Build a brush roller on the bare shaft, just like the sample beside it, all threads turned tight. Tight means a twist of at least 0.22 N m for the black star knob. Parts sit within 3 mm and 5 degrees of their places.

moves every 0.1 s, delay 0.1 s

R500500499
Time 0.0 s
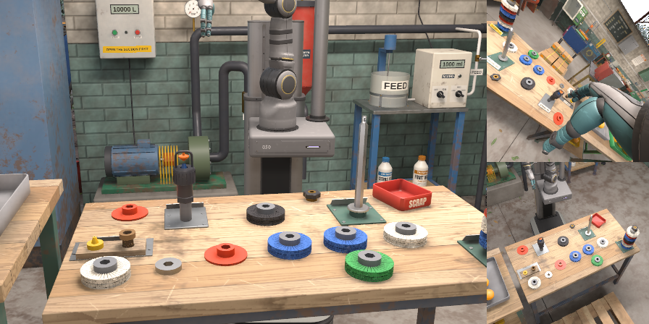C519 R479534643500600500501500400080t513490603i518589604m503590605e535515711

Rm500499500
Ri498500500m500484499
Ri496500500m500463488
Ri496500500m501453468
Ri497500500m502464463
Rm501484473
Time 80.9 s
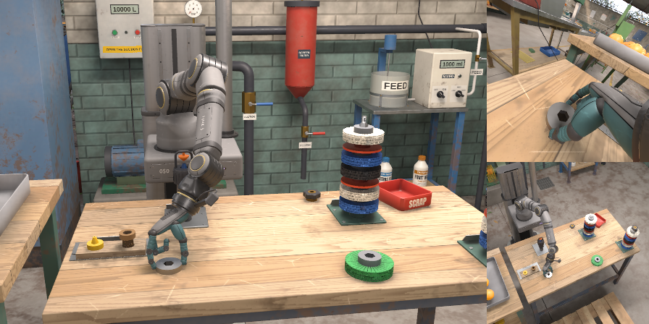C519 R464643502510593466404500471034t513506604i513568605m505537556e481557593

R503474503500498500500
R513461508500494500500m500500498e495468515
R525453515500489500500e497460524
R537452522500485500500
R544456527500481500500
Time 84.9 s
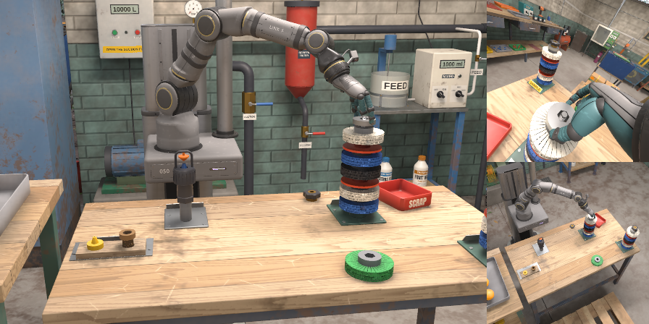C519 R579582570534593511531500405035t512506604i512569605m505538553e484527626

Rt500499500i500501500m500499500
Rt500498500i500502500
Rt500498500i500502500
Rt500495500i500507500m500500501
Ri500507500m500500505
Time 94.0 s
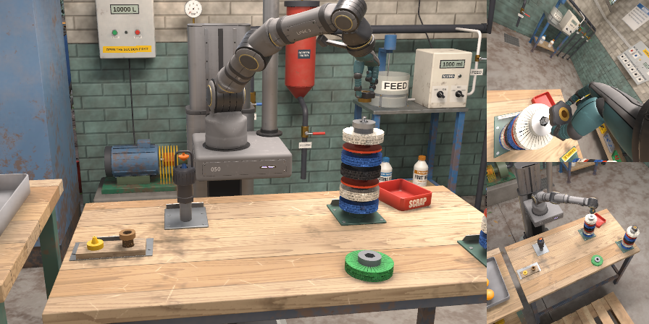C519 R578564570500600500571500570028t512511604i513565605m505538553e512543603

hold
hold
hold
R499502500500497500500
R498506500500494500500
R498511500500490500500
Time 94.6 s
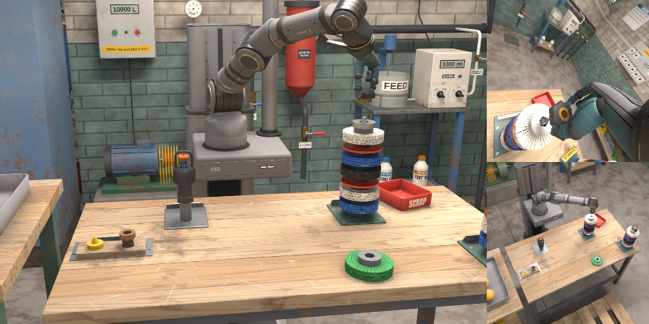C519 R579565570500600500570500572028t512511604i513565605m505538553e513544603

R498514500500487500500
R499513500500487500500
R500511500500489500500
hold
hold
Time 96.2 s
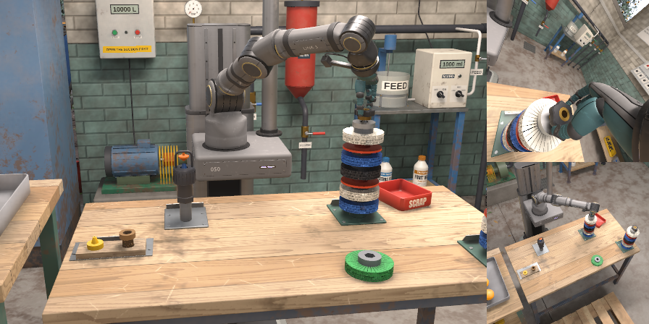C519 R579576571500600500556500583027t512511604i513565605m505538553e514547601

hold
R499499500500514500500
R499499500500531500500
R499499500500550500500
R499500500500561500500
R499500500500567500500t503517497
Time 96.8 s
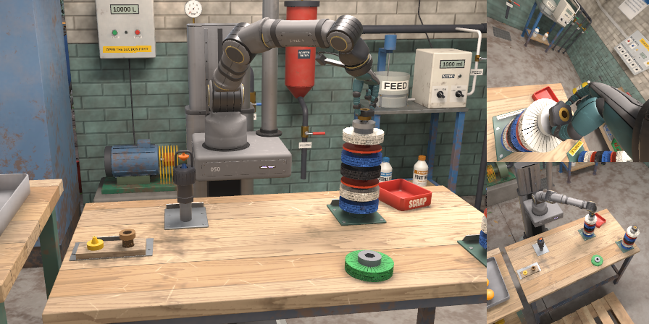C519 R579576570500600500588500548028t511511604i513565606m505538553e500534608

R499500500500569500500
R499500499500570500500
R499500499499570500500
R499500500499567500500
R499500500499563500500
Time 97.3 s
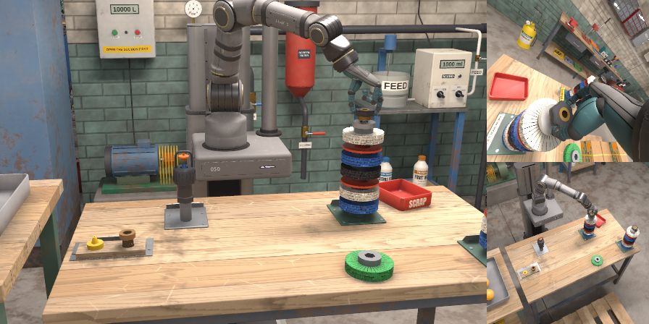C519 R579576570499600501586501449027t512511604i513565606m505538553e498519633

R499500500500561500500
R499500500500562500500e519502507
R499500500499565500500
R500500500499567500500
R500500500499569500500
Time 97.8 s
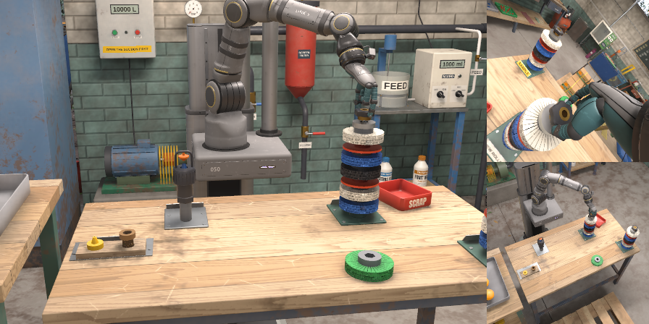C519 R579576570500600501509501400027t512511604i513566606m505538553e506520636

R500500499499570501500
R500500500499566501500t502509500i501491499
R500500500500558501500t500501500i500501500
Rt501500500
R500500500500502501500t501499500i500502500
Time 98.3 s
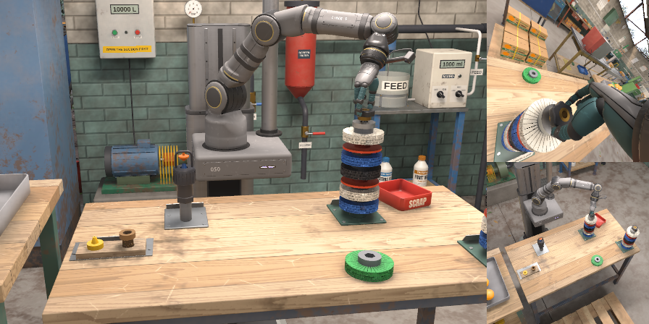C519 R579576570501600500427501431030t511510604i513567606m505538553e526532626

R499500500500469500500t501498500i500502500
R499499500500446500500t501497500i500503500
R499499500500436500500t500494500i500507500m500499503
R499499500500432500500t500495500i500505500m500499506
R500499501500432500500t501498500m500499506
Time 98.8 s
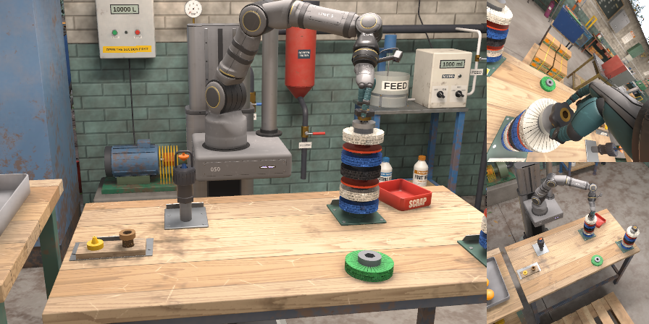C519 R579576570499600501489501401038t512504604i513574606m505537556e510521634

R499499500500434499500t501500500m500500505
R500499500500436499500m500500504
R499499498500438499500
R500498498500439499500
R500498498500437499500e489507470
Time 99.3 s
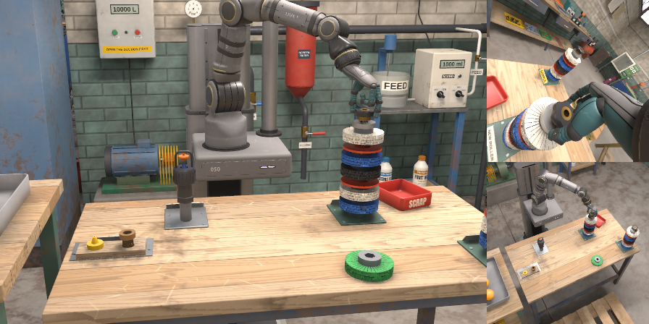C519 R579576571498600500575501434038t513504604i513574606m505536562e500518637

R501498499501434498500
R501498499501431498500
R500497499502430498500t500502500i500498500
R500498500501430499500t500504500i500497500
R499499500501431499500t500502500i500499500
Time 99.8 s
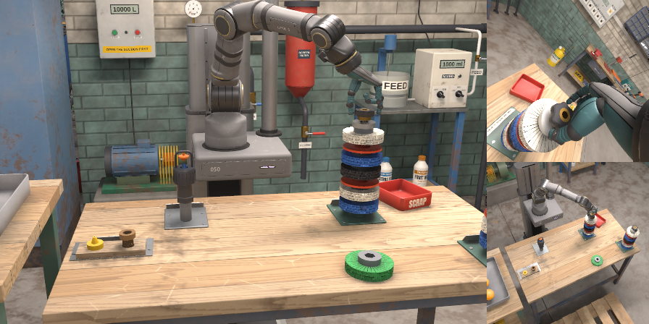C519 R579576571500600499596500529036t513506604i513572606m505536562e499528614

R499500499501438500500t500505500i500496500
R498501499501449500500i500496500
R498501500500468501500t500504500
Rt499504500i499496500
Rt499499500i499495500
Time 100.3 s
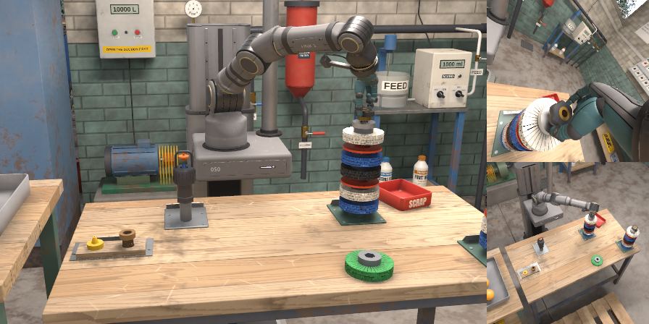C519 R579576570500600500556500583030t513510604i513568606m505536562e514546602

Rt499502500i500498500
Rt500509499i501493499m500500499
R499500499500503500500t501516498i502487498m500500497
R499499499500515500500t501518497i502485497
R499499500500531500500t501519497i502483497m500500497
R499499500500548499500m500500497
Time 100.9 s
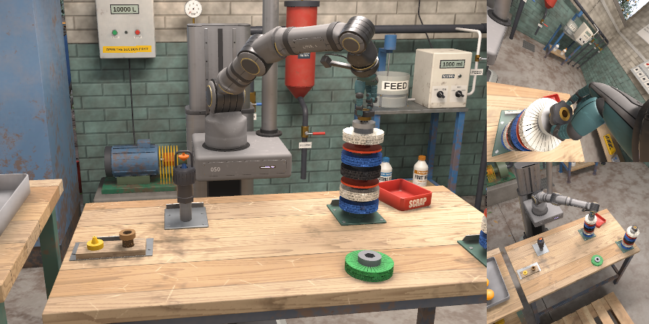C519 R579576570500600500563501578027t513511604i513566605m505536559e509541603

R499499500500560499500
R499499500500567499500m500500497
R500500500500569500500
R499500500500569500500
R499500499500569500500m500500498
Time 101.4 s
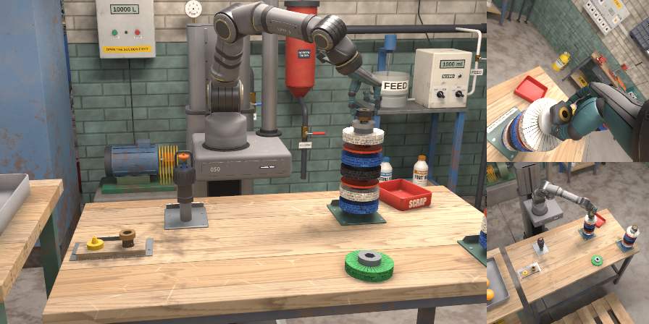C519 R579576570499600500600501497027t512511604i513566605m505536555e497522625

R499500500500566500500
R499500500500563499500
R500500500500561500500e514497519
R500500500499561500500t503517497m500501499
R500500499499564501500
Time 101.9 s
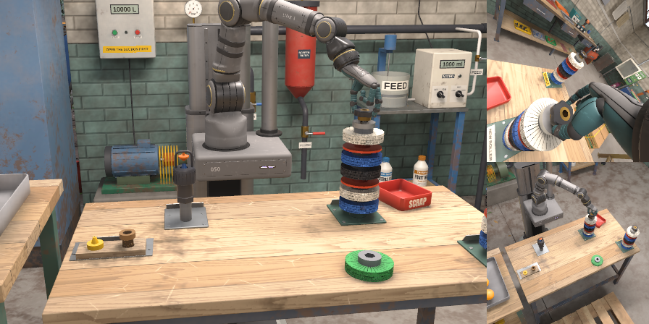C519 R579576570500600502554501416027t512512604i513567605m505537554e502518639

R500500499499567501500
R500499499499569501500
R499499499499569501500
R499500499499565501500t501509499i500491499
R499500499500558502500t500501500i500501500
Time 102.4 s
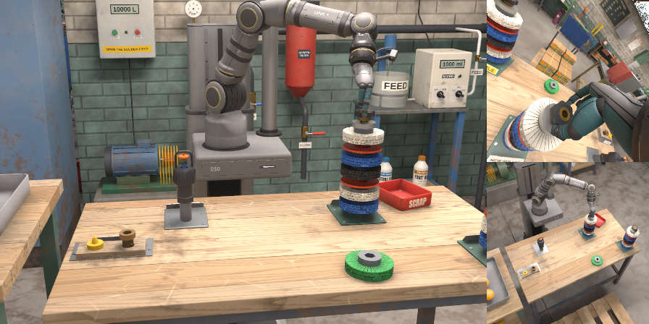C519 R579576570501600501458501409028t512511604i513566605m505537553e519526631

R499500500500534502500t501500500
R499500500500502501500t501500500i501502500
R499499500500469501500t501499500i500503500
R499499500500447500500t501498500i500503500
R500499500500435500500t500494500i500506500m500499504
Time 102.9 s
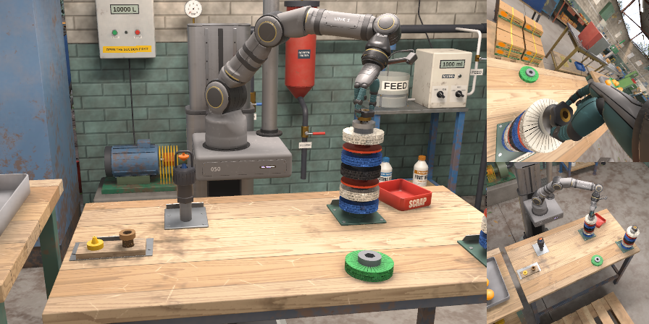C519 R579576570500600500442500418032t513508604i513569605m505537553e520526630

R500499501500431500500m500499506
R500499501500431500500t500497500i500503500m500499507
R500500501500433500500m500500505
R500500500500436500500t500501500m500500504
R500499499499439499500
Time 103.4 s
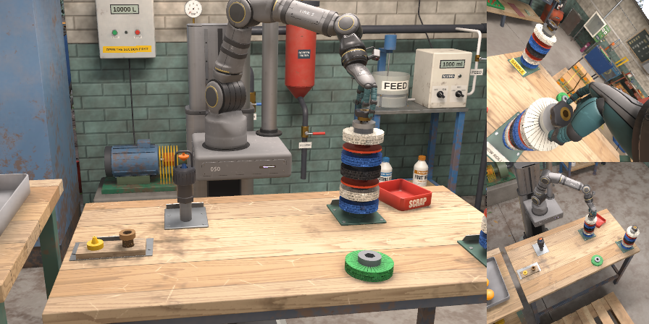C519 R579576571499600501538501408039t513504604i513574605m505536560e502518639

R500499498499440499500
R500498498499438499500
R500499498500434499500e494513459
R501498499501431499500
R500498499501429499500t500502500i500498500
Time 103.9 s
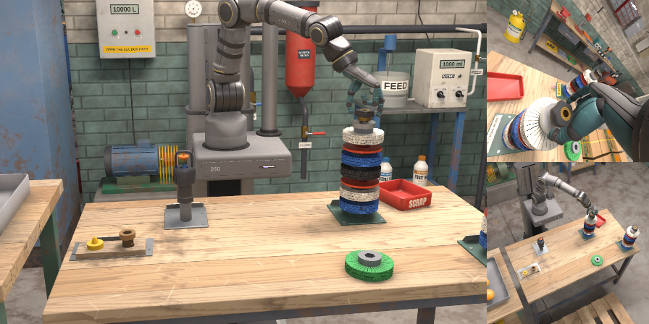C519 R579577571499600499597501475038t513504604i513574605m505536562e499521628

R500498500501429499500t500505500i500495500
R499499500501430499500t500502500i500498500
R499500500501438499500t500505500i500495500
R499501499501448500500t500504500i500495500
R499501500501466500500t500504500
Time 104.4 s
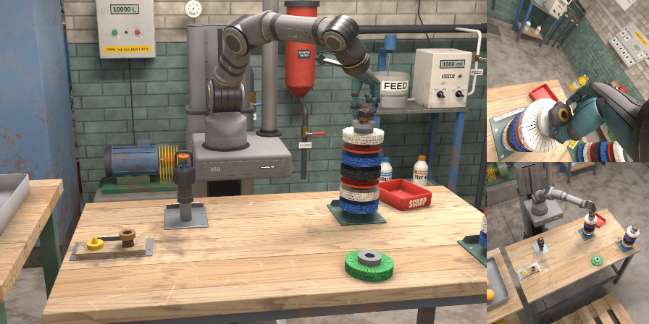C519 R579576570501600500572500569031t513509604i513569605m505536562e510540605

Rt500499500i500495500
Rt499505500i500495500
Rt500512499i501489499m500500498
R498500500t500519497i501484497m500500497
hold
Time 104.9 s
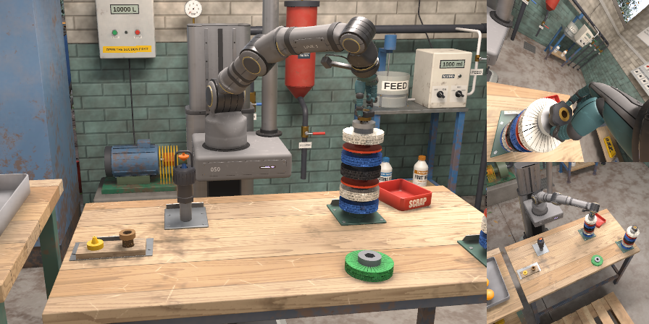C519 R579576570500600500556499583028t513510604i513566605m505536561e515546603

Rt500518497i502483497m500500497
R499500500500501500500m500500497
R500499500500513500500
R500499500500529500500m500500497
R499499500500547500500
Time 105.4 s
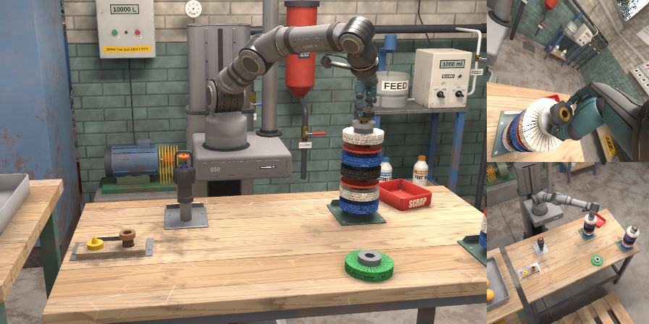C519 R579576570500600501562500579027t512511604i513566605m505536557e511541604

R499500500500559500500
R499500500500566500500t502518497m500500498
R499500500500569500500
R499500499500570500500
R499500499499569500500m500501499
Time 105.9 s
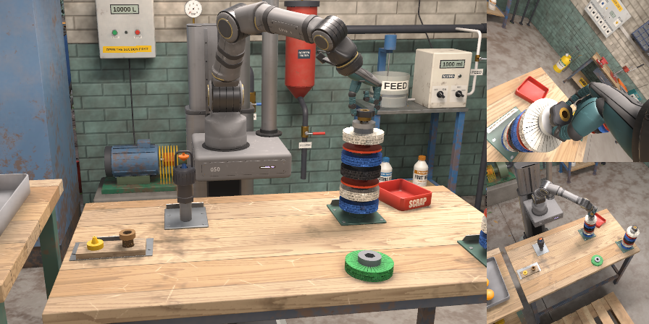C519 R579576570500600501600500499027t511511604i513566605m506536554e499522626

R499500499499566500500
R499500500500561500500
R499500500500559500500
R500500500500560500500t504517498
R500500500499563501500
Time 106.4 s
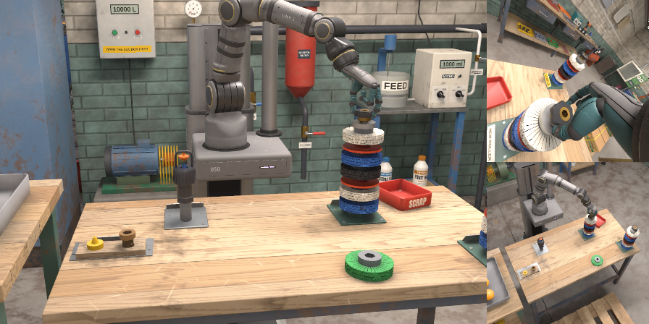C519 R579576570501600501557501418027t511512604i513566605m505537553e502518639

R500500499499566501500
R500500499499568501500
R500500499500570501500
R500500499500567501500t502511499i501490499
R500500500500559502500t500502500i500499500
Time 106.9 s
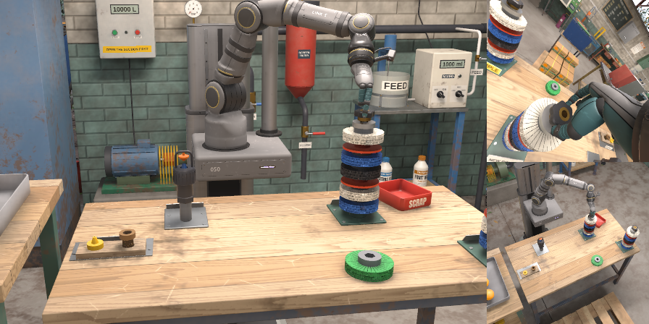C519 R579576570502600501462501408028t512511605i513566605m505537553e518526630

R499500500500540502500t501500500i500501500
R499500500500508501500t501499500i500502500
R499500500500476501500t501498500i500502500
R499500500500450500500t501498500i500503500
R499500500500438500500t500494500i500506500m500499503
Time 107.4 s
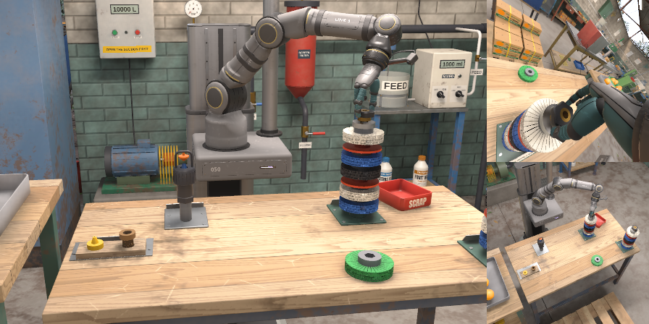C519 R579576570500600500440500420032t513508605i513569605m505537553e520527630

R499499500500432500500t500495500m500500505
R500499501500431500500t500497500m500500505
R500499501500433500500m500500505
R500500500500436499500t500501500m500500505
R500499499500439499500
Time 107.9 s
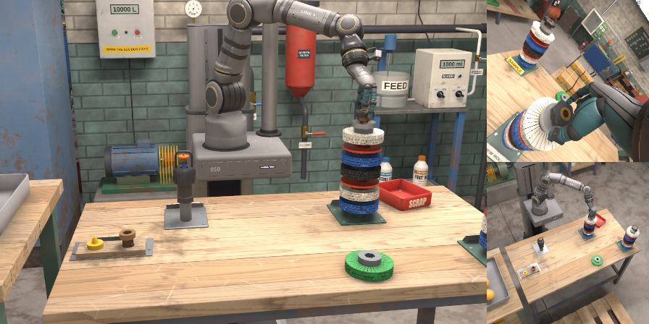C519 R579577571499600501535501406039t513504605i513574605m505537559e502518638

R500499498500441499500
R500498498500439499500
R500499498500435499500
R501498499501432498500
R501498500501430498500i500499500
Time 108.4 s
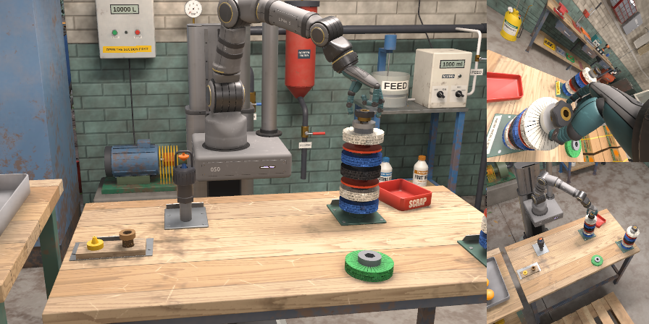C519 R579577570498600499596501471038t513505605i513574605m505537562e499521629

R500498500502430499500t500501500i500498500
R499499499501430499500t500506500i500493500m500500499
R499500499501436500500t500502500i500497500m499500500
R499501499501445500500t500504500i500495500
R498501500501462500500t500503500i500495500m500500501
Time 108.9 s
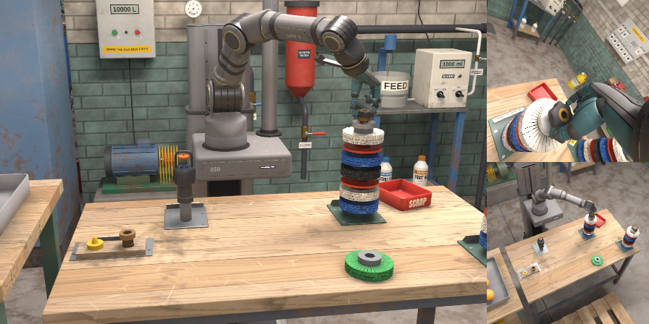C519 R579576570500600500575500567033t513508605i513569605m505537562e510539605

hold
R498500501500493500500t500501500i500499500
Rt500507499i501492499m500500499
Rt501513499i502486498m500500497
R499500500500501500500t501516498i502483497
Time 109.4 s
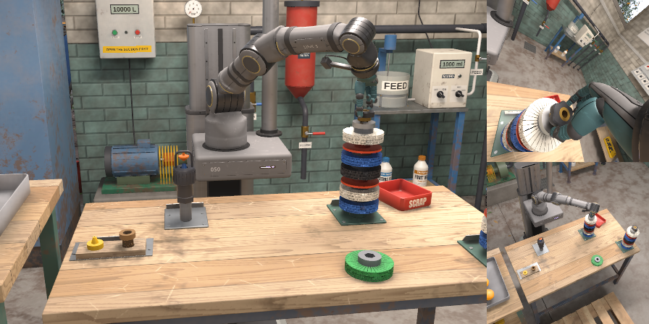C519 R579576571500600500555500583029t512510604i512567605m505537562e515545603

R499499500500511500500m500500497
R499499500500526500500t502518498i502482497m500500497
R499499500500544500500i502483497
R499499500500558500500m500500497
R498499500500566500500
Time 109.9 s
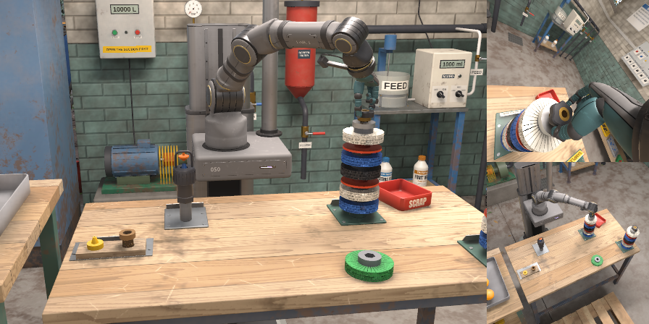C519 R579576570500600500579500561028t512510605i513565605m505537557e504533610

R498500500500569500500
R498500500500570500500t503518497m500500498
R499500500500570499500
R499500500500567499500
R499500500500563499500t504517498m500501498
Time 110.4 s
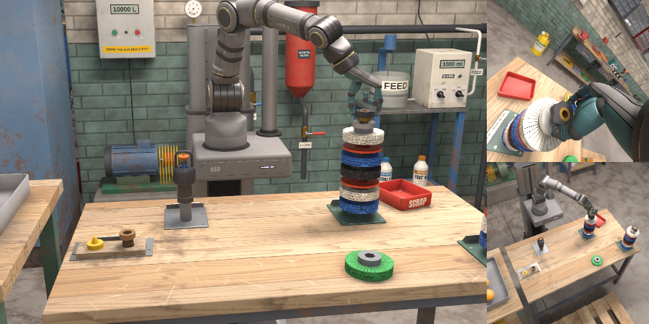C519 R579577570499600500593501463028t511511604i513566605m505537554e499519634

R499500500500560500500
R499500500500561500500
R500499500499563500500
R500499500499566500500
R500499500499568500500
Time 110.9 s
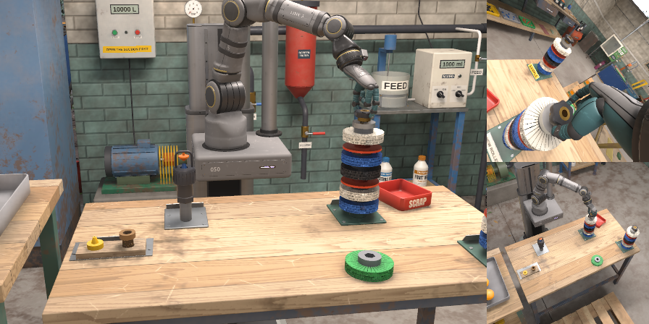C519 R579577570500600502527502404028t512511604i513566605m505538553e506519637

R500500499499570500500e549524480
R500500500499569501500t503512498i501488498
R500500500499562501500t501504500i500497500
R500500500499547501500t500501500i500501500
R500500500500515500500t500499500i500502500
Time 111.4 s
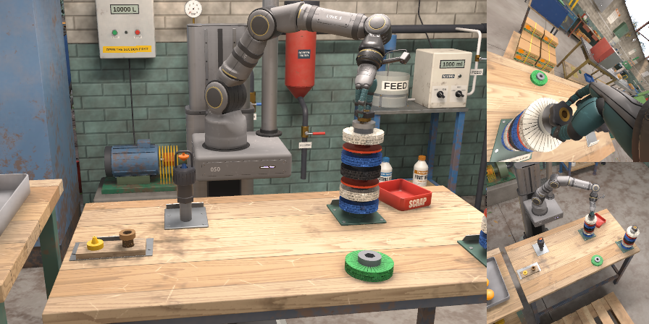C519 R579577570500600500435500424030t511509604i513566605m505538553e526531628

R500499500500482500500t501499500i500502500
R499499500500453500500t501498500i500502500
R499498500500439500500t500494500i500506500m500499502
R499499500500433500500t501496500m500499505
R499499500500432500500i500504500m500498506
